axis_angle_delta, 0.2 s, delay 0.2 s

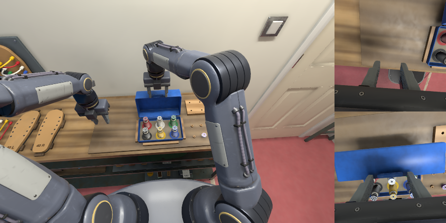R 538 5 190, 0 0 -100, 0 -100 0, 66. L 422 259 164, 0 0 -100, 0 -100 0, 40. Base. Head -4 53. Camera 47 -4 715, 59 -4 -80, -7 -100 0

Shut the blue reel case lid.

right position: 0.0 -0.1 -0.2; rotation: 0.49 -0.85 0.18 0.1; gripper: 2.6
left position: 0.0 0.0 0.0
base: 0.0 0.0 0.0
head: 0.1 -0.1
